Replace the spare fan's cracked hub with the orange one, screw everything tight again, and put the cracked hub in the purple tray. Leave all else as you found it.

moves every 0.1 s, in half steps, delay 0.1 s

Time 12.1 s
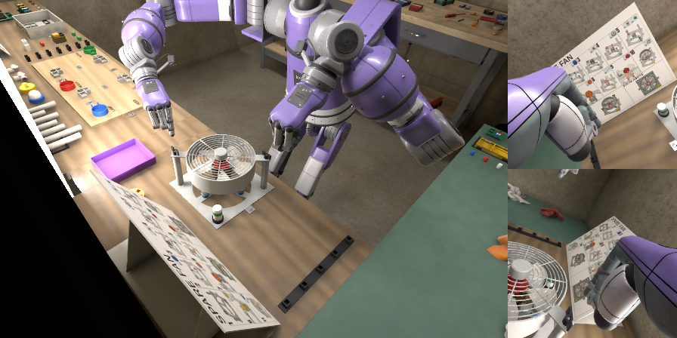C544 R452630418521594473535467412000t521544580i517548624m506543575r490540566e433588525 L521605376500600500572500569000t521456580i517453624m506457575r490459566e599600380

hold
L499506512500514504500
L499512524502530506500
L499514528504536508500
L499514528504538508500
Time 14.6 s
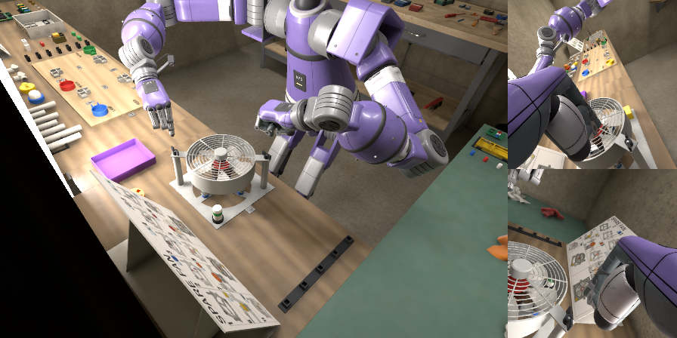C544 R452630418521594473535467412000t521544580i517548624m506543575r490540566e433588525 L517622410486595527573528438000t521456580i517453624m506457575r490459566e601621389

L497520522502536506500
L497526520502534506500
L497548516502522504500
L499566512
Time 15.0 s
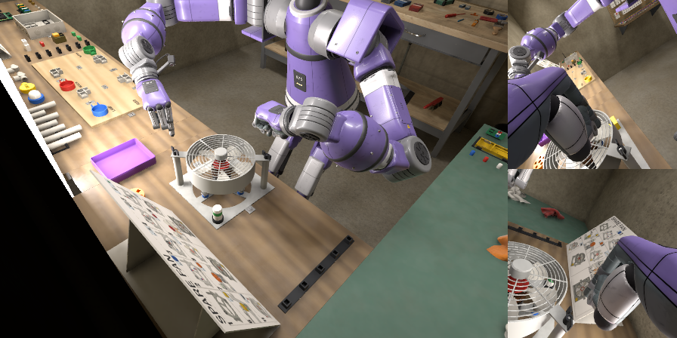C544 R452630418521594473535467412000t521544580i517548624m506543575r490540566e433588525 L517626414489594532556532424000t521456580i517453624m506457575r490459566e595624390

R500500500 L500550506
hold
L500502500
hold
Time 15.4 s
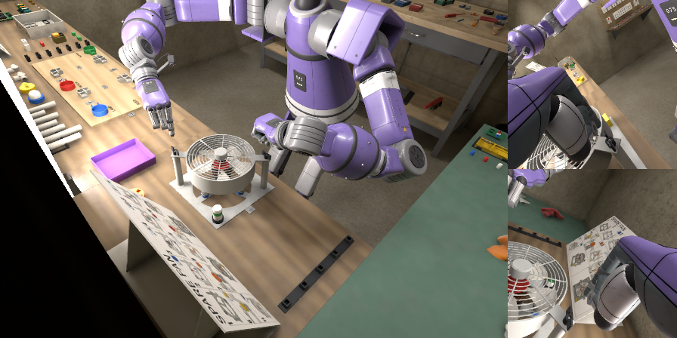C544 R452630418521594473535467412000t521544580i517548624m506543575r490540566e433588525 L517635416489594533553533422000t521456580i517453624m506457575r490459566e597628393

R500502498 L500502502
R500516492 L503516514
R501534486 L503532526498500500500
R501550480 L501544526
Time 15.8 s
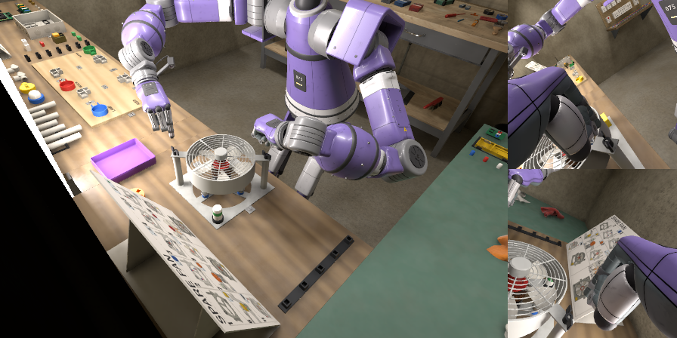C544 R452632417521594473535467412000t521544580i517548624m506543575r490540566e433588524 L517637418490594533553533422000t521456580i517453624m506457575r490459566e597629393

R501554480 L501546516
R499554486 L500532506
R502546494 L500514500
R506526504 L494500494
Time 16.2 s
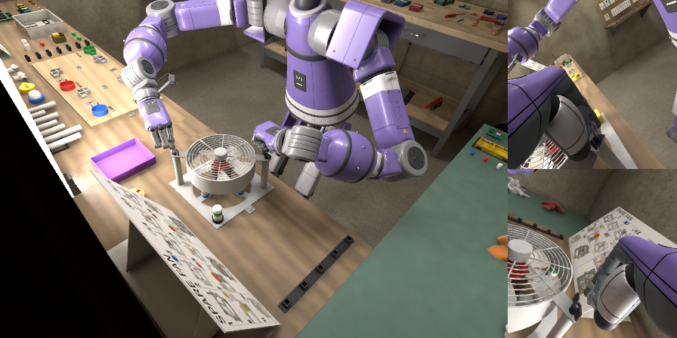C544 R452643414521594473535467412000t521544580i517548624m506543575r490540566e434595520 L517645420489594532553533422000t521456580i517453624m506457575r490459566e600632396

R510510509e498494508 L490500491
R511500511 L487500489
R511500511 L489500489
R511500511 L489500489
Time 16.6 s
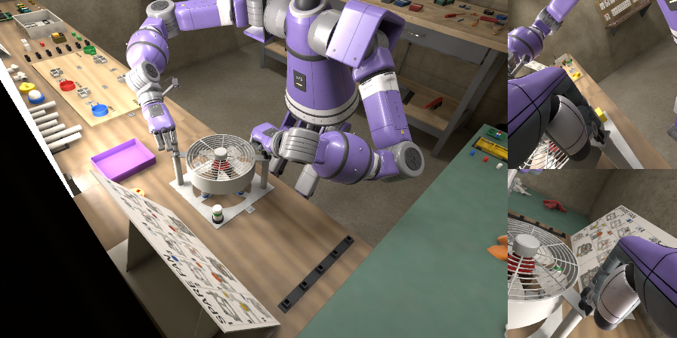C544 R454645416521594473535467412000t521544580i517549625m506543575r490540566e434595521 L515645419490594532553533422000t521456580i517453624m506457575r490459566e598632396

R510500509 L489500489
R508500510 L491500488
R507500512i500497499 L493500488
R505500520 L497498478
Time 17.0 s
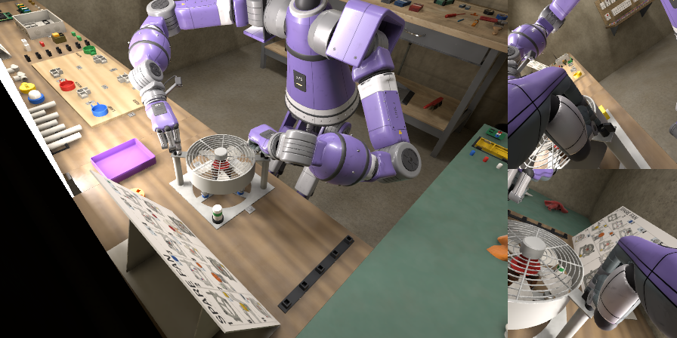C544 R456645417521594473535467412000t521544580i517550625m506543575r490540566e434595523 L514645417490594532553533422000t521456580i517452625m506457575r490459566e596632395

R499500528i501496499 L503498470
R489500529i501495498 L513498469
R477500523i501494498 L521500479
R470500509 L530500491i501503499
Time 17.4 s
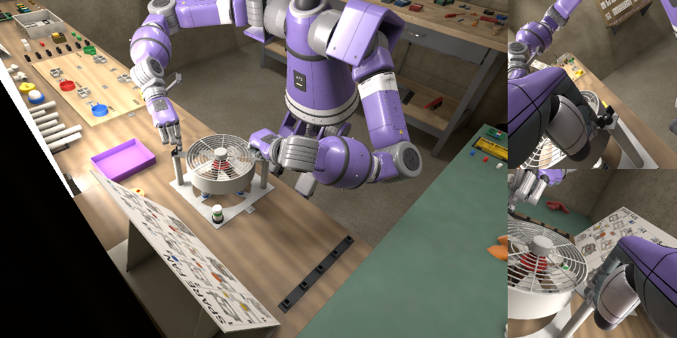C544 R455645422521594473535467412000t521544580i517548625m506543575r490540566e434595527 L515645412489594532553533422000t521456580i517450625m506457575r490459566e595631394

R466500498 L532500502
R469500484i500499500 L529500515i501504499
R477500475i500499500 L523500525
R489500471 L512500531
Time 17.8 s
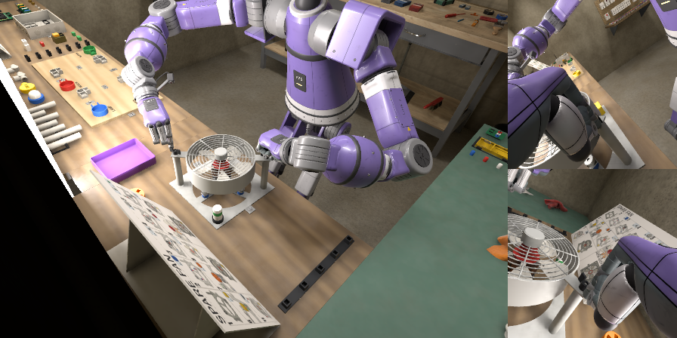C544 R449645421521594473535467412000t521544580i518543623m506543575r490540566e434596527 L520645413489594532553532422000t521456580i518454624m506457575r490459566e602630395

R503500470i500502501e501494470 L500500532i499498501
R515498475i499504501 L485500525
R525498481i499505502 L475500517i499496501
R534500492i499506502 L468500508i499497501
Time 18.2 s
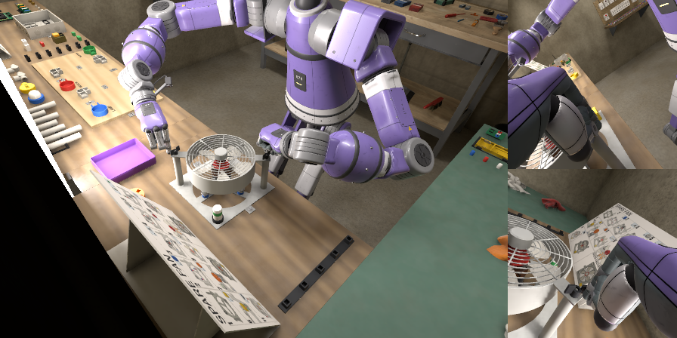C544 R449645416521594473535467412000t521543580i518543623m506543575r490540566e434596521 L520645419490594532553532422000t521456580i518456623m506457575r490459566e603630397

R534500502 L468498496
R531500516i499504501 L473498483i499497501
R523500525i499503501 L479498475i499496501
R513500519i499503501 L487500479i499497501
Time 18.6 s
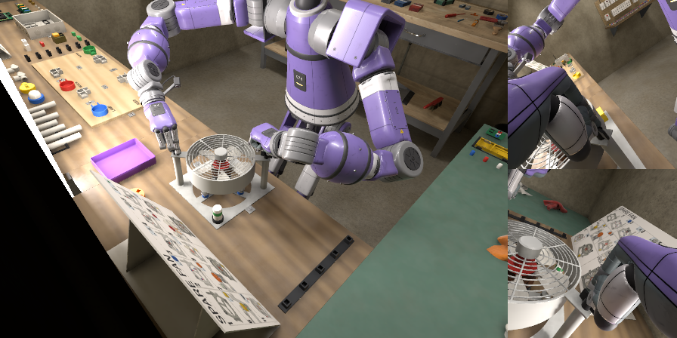C544 R455645417521594473535467412000t521544580i517548624m506543575r490540566e434595522 L514645418490594532553533422000t521456580i517452624m506457575r490459566e597632396

Li499497501
Ri500499500
Li499500500
Ri500498499 Li500501499
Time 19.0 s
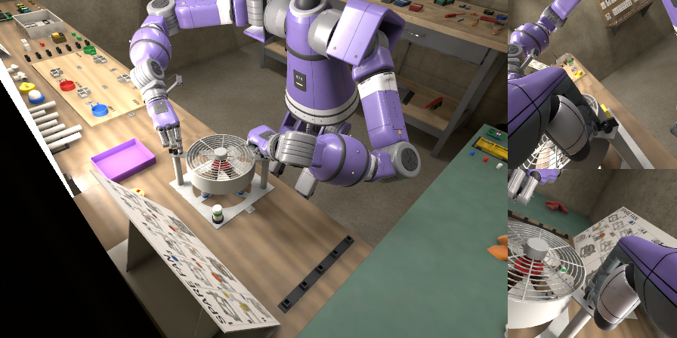C544 R456645418521594473535467412000t521544580i517551626m506543575r490540566e434594524 L513645416489594532553533422000t521456580i517449626m506457575r490459566e595632395

Li500502499
Li500501500
R500500502i501493498 Li499498501
Ri501496499 Li500499500
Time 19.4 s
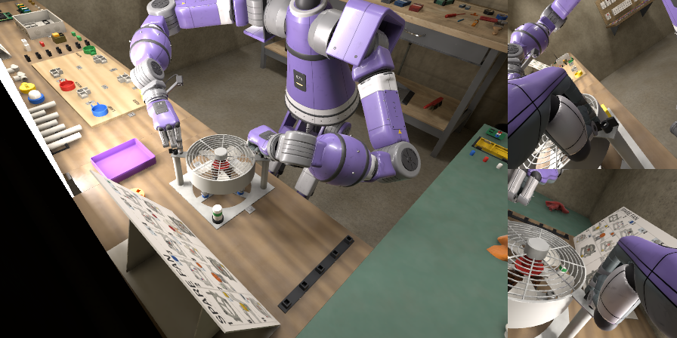C544 R456645419521594473535467412000t521544580i517551625m506543575r490540566e434594524 L513645416489594532553533422000t521456580i517449625m506457575r490459566e595632395

R500500502i501495499 Li500502499
Li501505499
Ri500496499
hold
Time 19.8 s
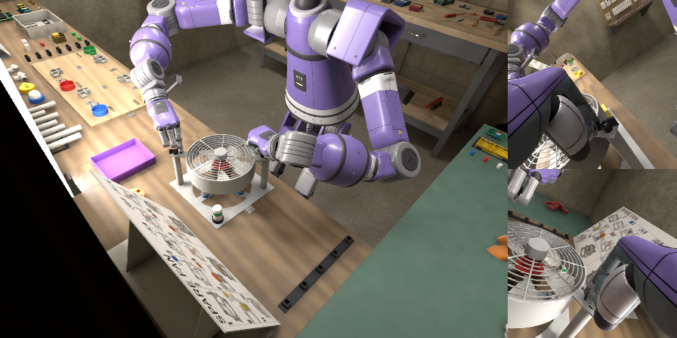C544 R456645419521594473535467412000t521544580i517549625m506543575r490540566e434594524 L513645415489594532553533422000t521456580i517449625m506457575r490459566e595632395

R500500508 L502500494i500504499
R499500518 L501498482
R493500524 L507498476i500504499
R481498523 L515500477i501506498
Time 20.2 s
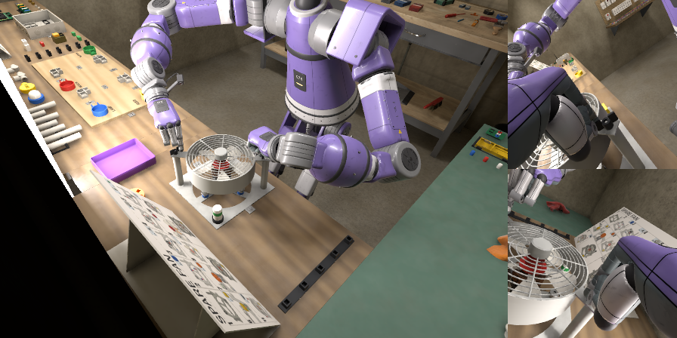C544 R456645421521594473535467412000t521544580i517547624m506543575r490540566e434594526 L513644413489594532553533422000t521456580i517449625m506457575r490459566e595632395

R475498513 L525500485
R466500504 L532500494i501506498
R468500492 L532500508i501506498
R473498479e499498478 L527500521
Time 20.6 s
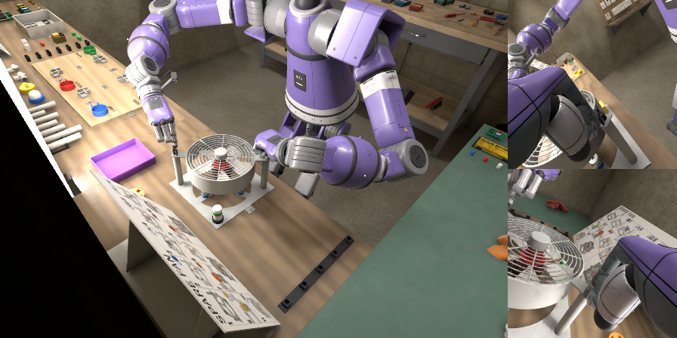C544 R451645423521594473535467412000t521544580i518545623m506543575r490540566e434595529 L518644411489594532553532422000t521456580i517452625m506457575r490459566e599630395

R483498473 L517500527
R495500470i499503501 L505500530
R507500472i499504501 L493500528i500499500
R519500475i499505502 L483500525
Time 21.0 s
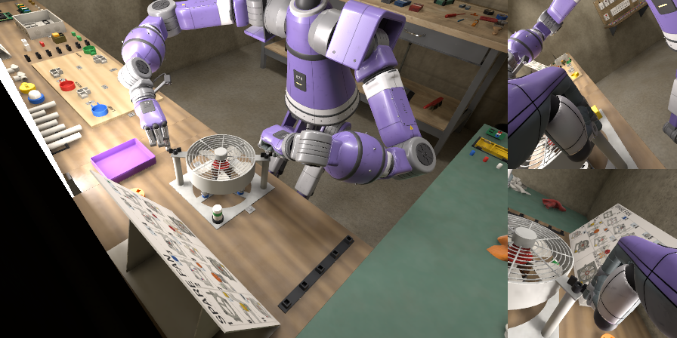C544 R448645417521594473535467412000t521543580i518543623m506543575r490540566e434596522 L521644417490594532553532422000t521456580i518458622m506457575r490459566e603630396

R527500485 L475500515
R534500494i499506502 L468500504i498493503
R534500506i499504501 L467500490i498491504
R533500518i499504501 L471500479i498492503
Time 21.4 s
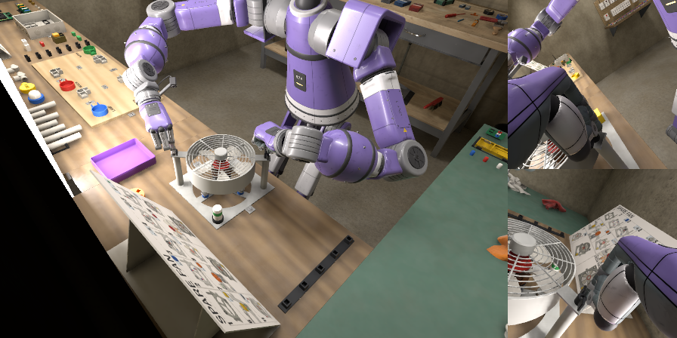C544 R453645415521594473535467412000t521544580i517547624m506543575r490540566e434595521 L516644419490594532553532422000t521456580i518458622m506457575r490459566e599631396

R523500527 L479500471i499494502
R512502531i499504501 L488500467
R496502532 L502500468
R485502527 L515500473i500501500
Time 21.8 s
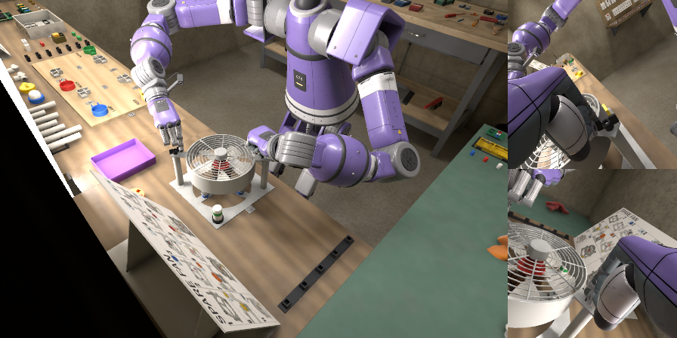C544 R457645421521594473535467412000t521544580i517550625m506543575r490540566e434594525 L513644414490594532553533422000t521456580i517449626m506457575r490459566e594632395

R475500517i500501500 L525500483i500503499
R468500506 L532500492i500503499
R468500494i500499500e500498492 L532498504i500503499
R471498483 L529500519
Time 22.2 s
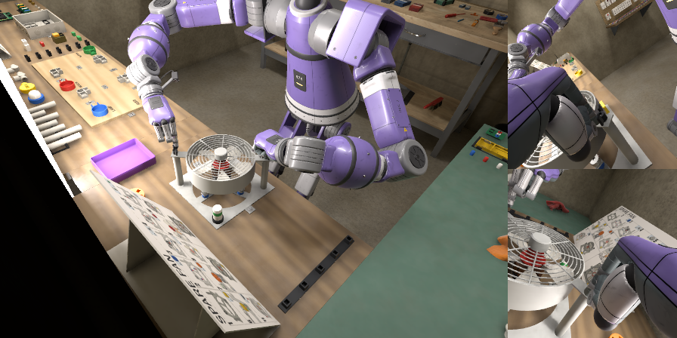C544 R451645423521594473535467412000t521544580i517549625m506543575r490540566e434595529 L518644411489594532554533422000t521456580i516447626m506457575r490459566e598630395

R479498475 L521500527i500504499
R491500470 L512500533i500504499
R503498470 L497500530i501504499
R513498473 L485500525i500501500
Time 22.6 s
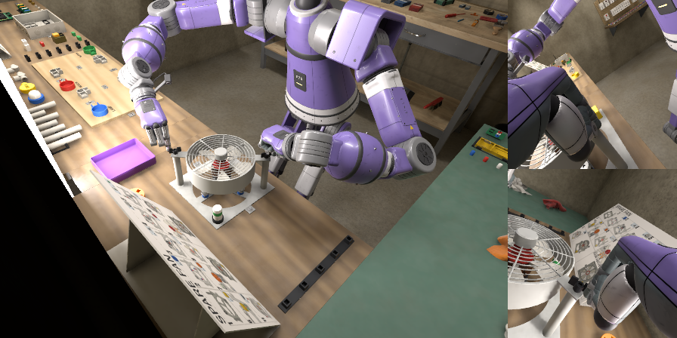C544 R448645418521594473535467412000t521544580i518545624m506543575r490540566e434595523 L521644417489594532553532422000t521456580i518456623m506457575r490459566e604629396

R523498481 L475500517i500498500
R534500490i499505501 L468500508i499497501
R534500502i499506502 L466498494i499496501
R535500514i499504501 L469498484i499495501
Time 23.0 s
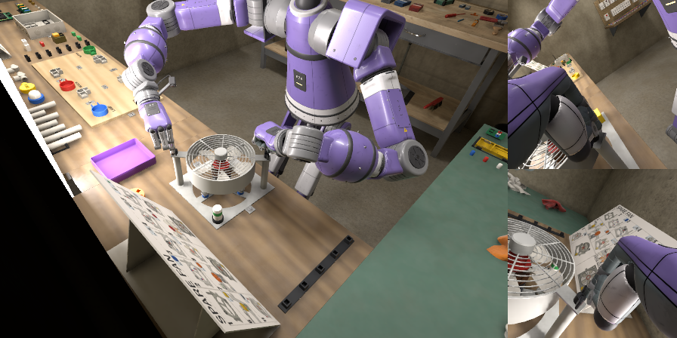C544 R453644416521594473535467412000t521544580i517549625m506543575r490540566e434595521 L516644419490594532553533422000t521457580i518456623m506457575r490459566e598632396

R525500523i499506502 L479500473i499495501
R513500529i499502500 L488500467
R499502530 L500500466
R489502527i500496499 L513500469
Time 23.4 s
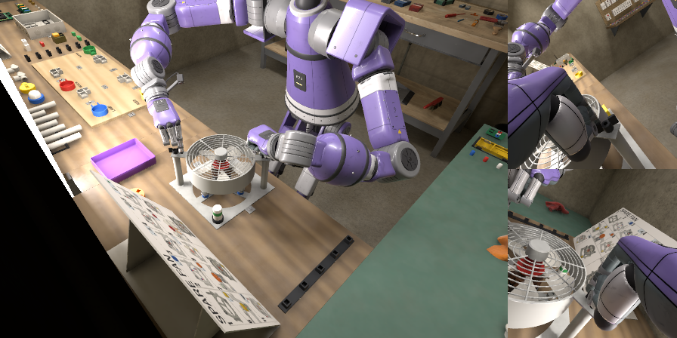C544 R456644420521594473535467412000t521544580i516557627m506543575r490540566e434594525 L513644414489594532553533422000t521456580i517452624m506457575r490459566e595632395

R479500519i501493498e499496518 L525500479
R468498510i501491498e500498508 L532500492i499498501
R464500498i501492498 L532500504
R463500486i501493498 L529500515i499497501
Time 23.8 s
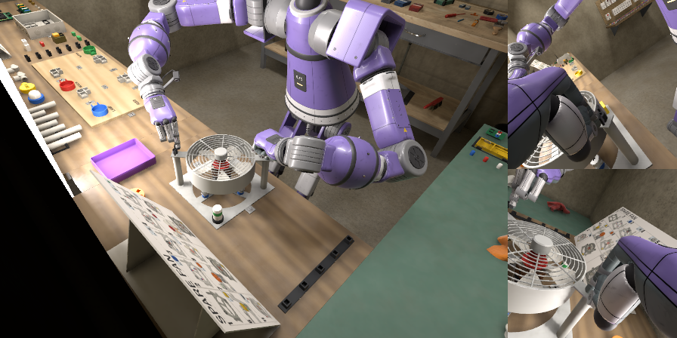C544 R453644424521594473535467412000t521544580i516553626m506543575r490540566e434594529 L518644411489594532553533422000t521456580i517452625m506457575r490459566e598630394

R471500475i501494498 L521502525i500499500
R482498469i500497499 L512500531
R499498470 L499500530
R511500473 L487500527i499496501
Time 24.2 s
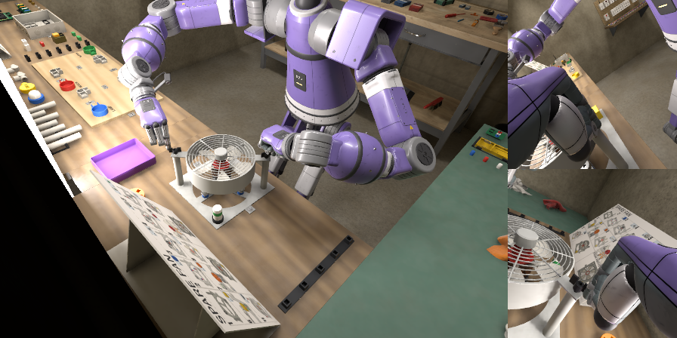C544 R448644418521594473535467412000t521544580i518542623m506543575r490540566e434595523 L521644417489594532553532422000t521456580i517454624m506457575r490459566e604629396

R521500479 L477500519i499495502
R531500486 L470500509i499494502
R536500500i499503501 L468498496
R539500512i499504501 L469498485i499498500
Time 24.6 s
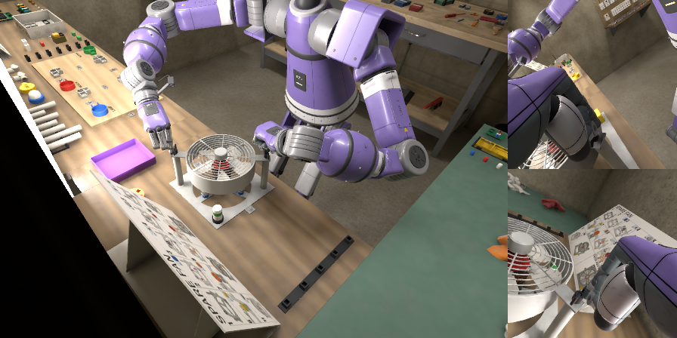C544 R451644415521594473535467412000t521544580i518544623m506543575r490540566e434595521 L517644419490594532553532422000t521456580i517452625m506457575r490459566e600631396

R531500522i499503501e497484520 L477498475i499496501
R515498529 L489500473i499497501
R501500530i500502501 L501500470i500498501
R489500527 L511500473i500499500
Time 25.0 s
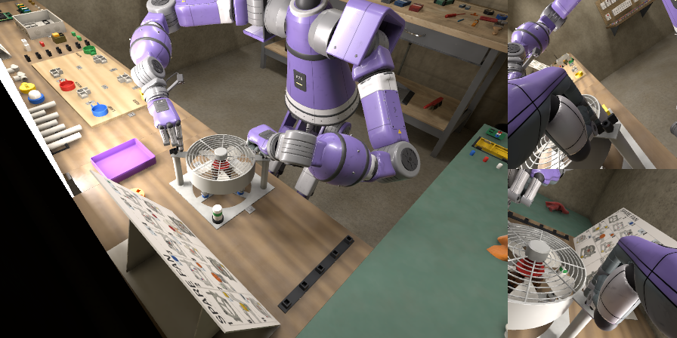C544 R457644421521594473535467412000t521544580i517548625m506543575r490540566e434593526 L513644413489594532553533422000t521456580i517451625m506457575r490459566e594631394

R481500519 L521500481i500501500
R475500511 L530500493
R470502501 L532500502i500501500
R469500489 L529500513
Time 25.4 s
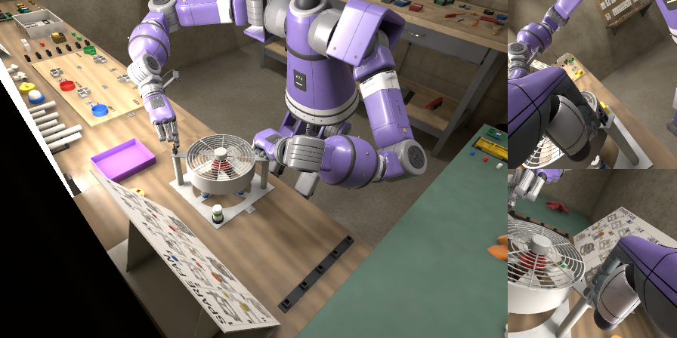C544 R451644423521594473535467412000t521544580i518548625m506543575r490540566e434594529 L518644411489594532553533422000t521456580i517452625m506457575r490459566e600629395

R475500479 L521500521
R483500473 L513502527
R497500470 L501500530
R509500472 L489500527
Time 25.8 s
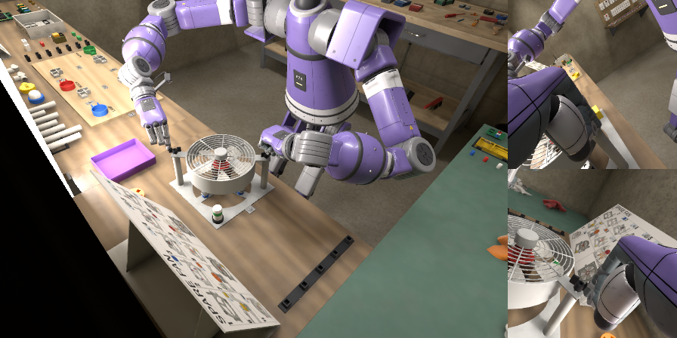C544 R448644419521594473535467412000t521544580i518548625m506543575r490540566e434595525 L522644416489594532553532422000t521456580i517453624m506457575r490459566e603629396

R519500479 L479500521
R525500487e498488490 L473500511
R530500499 L470500499
R530500509 L471500487
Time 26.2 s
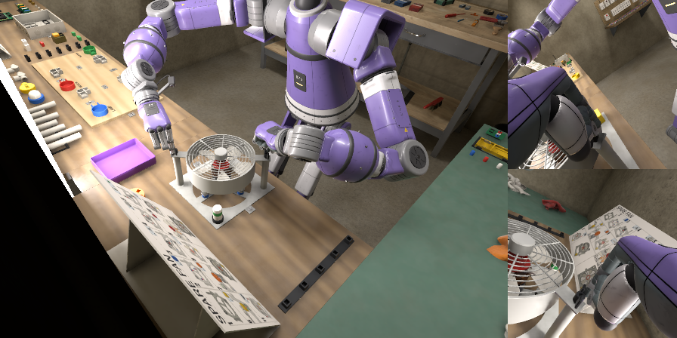C544 R452644415521594473535467412000t521544580i518548625m506543575r490540566e434595521 L517644419490594532553532422000t521456580i517453624m506457575r490459566e600631396

R525498519 L477498477
R517500527 L485500473
R505500530 L497500472
R495500528 L509500474
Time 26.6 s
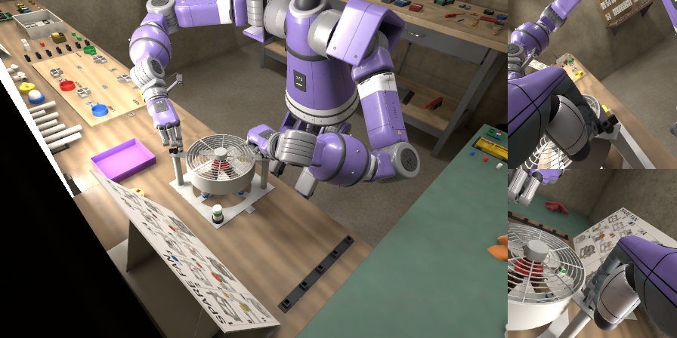C544 R457644420521594473535467412000t521544580i518548625m506543575r490540566e434593526 L513644414490594532553533422000t521456580i517452624m506457575r490459566e594632394

R483500521 L521500479
R475500513 L529500489
R468500504 L530500501
R470500493 L527500513
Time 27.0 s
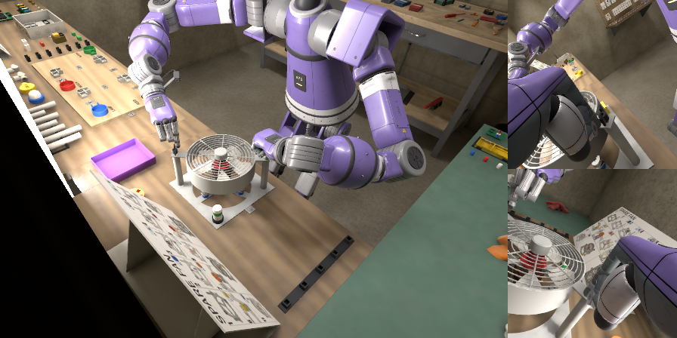C544 R453644423521594473535467412000t521544580i518548625m506543575r490540566e434594529 L517644411489594532553533422000t521456580i517452624m506457575r490459566e597630394

R475500483 L517496513
R485502475 L504484502
R493496478e499492480 L494468498
R500484494 L488452505
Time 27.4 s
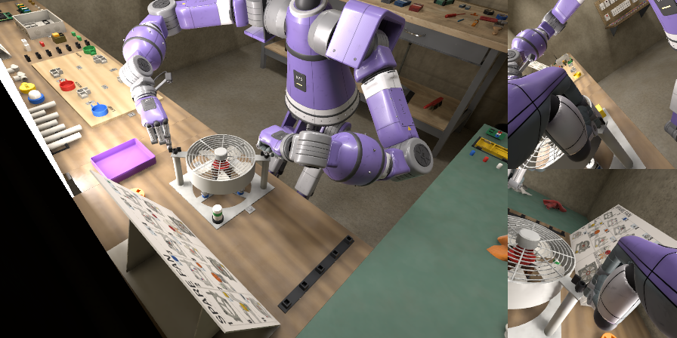C544 R448644420521594473535467412000t521544580i518548625m506543575r490540566e434595526 L520641412489594532553532422000t521456580i517452624m506457575r490459566e601629395

R504466506 L489454513
R514452503
R514454497 L498494502
R510476498
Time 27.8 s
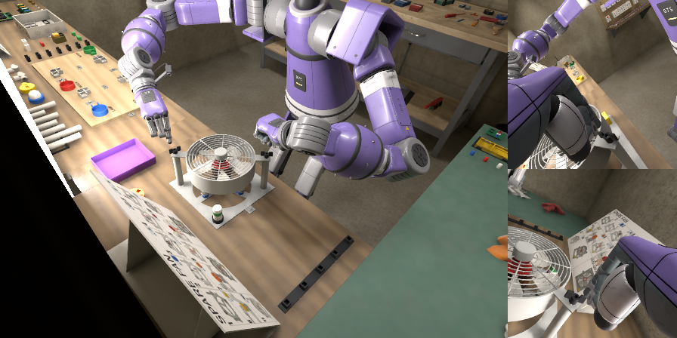C544 R450637420521594473535467412000t521544580i518548625m506543575r490540566e434591526 L518634414490594532553532422000t521456580i517452624m506457575r490459566e598627392

hold
hold
hold
Lt500500502i500497501
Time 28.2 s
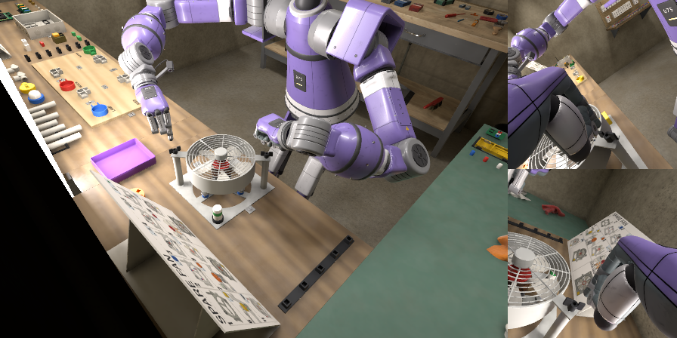C544 R451635420521594473535467412000t521544580i518548625m506543575r490540566e434590526 L518634414489594532553533422000t521456580i517452624m506457575r490459566e598627392

Lt500501515i499482504m500499511
Lt497517537i501466505m499490532
Lt495545541i503453500m499462547
Lt495551527i506462497m500441538
Lt497539509i506476496m501455520
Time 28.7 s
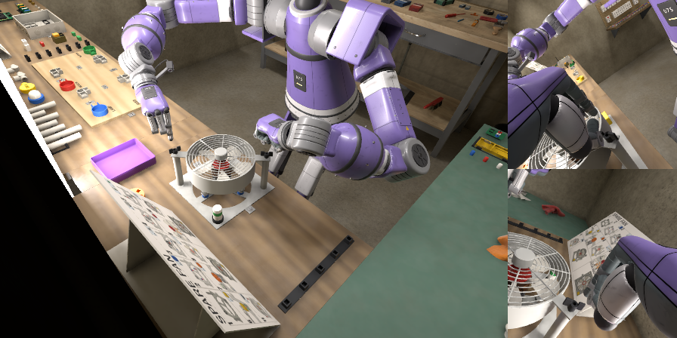C544 R451635420521594473535467412000t521544580i518548625m506543575r490540566e434590526 L518634414489594532553533422021t518470615i518421629m505447607r490459566e598627392

Lt499520499i504487497m501473502
Lm501488499
Lt500503499
hold
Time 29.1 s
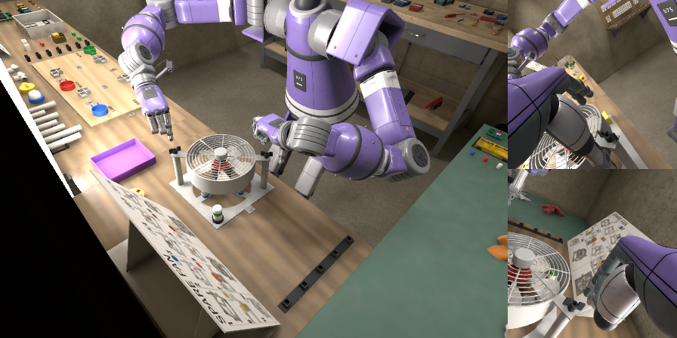C544 R451635420521594473535467412000t521544580i518548625m506543575r490540566e434590526 L518634414489594532553533422096t515511623i524394624m506398625r490459566e598627392

Rt500500502i499503501
Rt499498518i499518504m499501511
Rt497481538i501538504m499514534
Rt495458541i502546500m499544547
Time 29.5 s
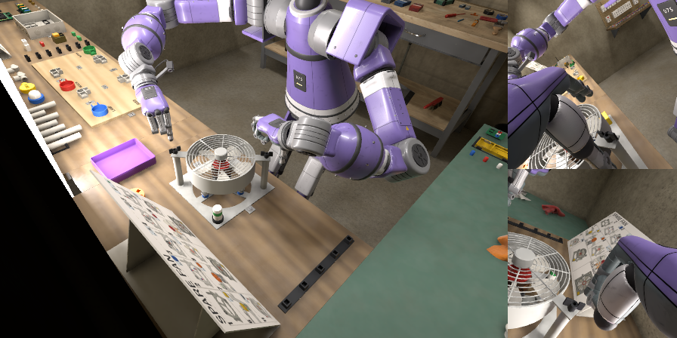C544 R451635420521594473535467412000t521544584i517552626m506543577r490540566e434590526 L518634414489594532553533422096t515512623i524394624m506394625r490459566e598627392

Rt495448526i505537498m501558538
Ri505525495
Rt499480498i505515496m501527502
Rt500493498
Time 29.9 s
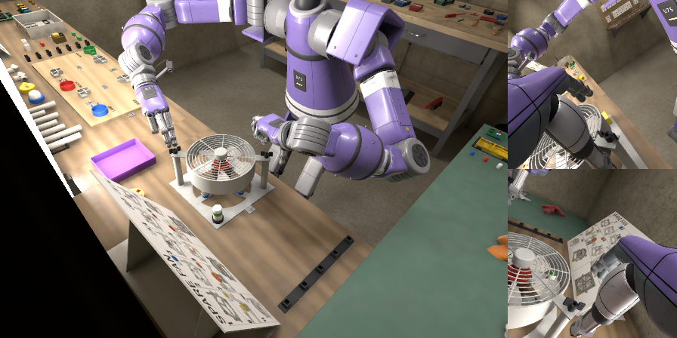C544 R451635420521594473535467412087t515495625i521597627m506596626r490540566e434590526 L518634414489594532553533422096t515512623i524394624m506394625r490459566e598627392

hold
hold
hold
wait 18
R504508496508496510500t500510502i500498500m500494501 L498504504492514500500t500490501i500505501m500506500
